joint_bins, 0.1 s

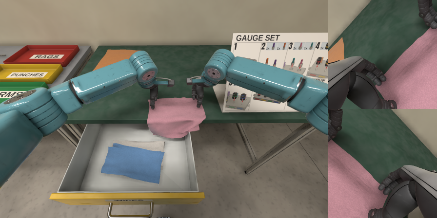R joints 85 30 -82 84 58 -73 54, 598 -145 875, -20 0 -98, 98 4 -20, 46, tips 15 16 124, 21 77 125, 4 77 125. L joints 81 14 -76 76 49 -81 58, 592 45 871, -21 1 -98, -98 3 21, 46, tips 15 -16 124, 21 -77 125, 4 -77 125. Torso joints 260. Base. Head 0 49. Camera 164 0 1312, 66 0 -75, 0 -100 0

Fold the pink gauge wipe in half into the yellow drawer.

128 128 128 128 128 128 128 122 128 128 128 128 128 128 128 128 128 128 128 128 128 128 129 128 134 128 128 128 128 128 128 128 128 128 128 128 128 128 128 128
